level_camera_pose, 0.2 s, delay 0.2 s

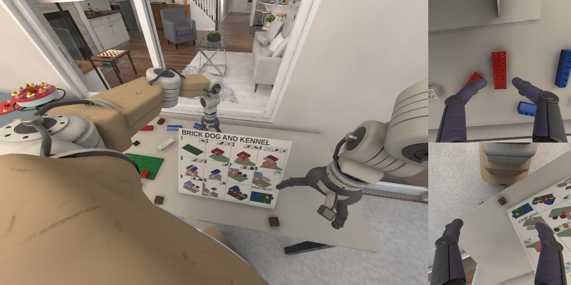R 246 397 133, 0 100 0, -74 0 67, 126, tips 0 -74 146, 0 74 147. L -19 568 539, 0 100 0, -97 0 22, 44, tips 0 30 146, 0 -30 147. Base. Head 42 48. Camera 640, 0 75 66, 100 0 0
R562599283500600500426500567126t500500500i500500500 L495642385500600500403500522044t500500500i500500500 B500500500 E500500

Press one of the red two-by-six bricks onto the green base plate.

L495649385501600500403501522045t500501501 E499500
